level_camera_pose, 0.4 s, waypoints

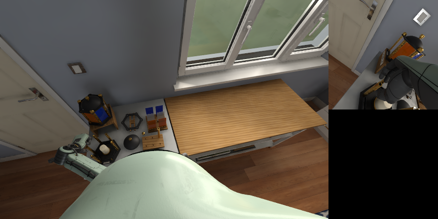R -518 871 307, 0 100 3, -22 -3 98, 31, tips 19 31 149, 31 81 150, 8 81 150, -13 48 80. Base. Camera 1787, 0 82 57, 100 0 0
R370718327500600503478497598031t500500500i500500500m500500500r500500500 B500500500

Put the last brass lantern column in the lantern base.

R403705336500600503478497597031
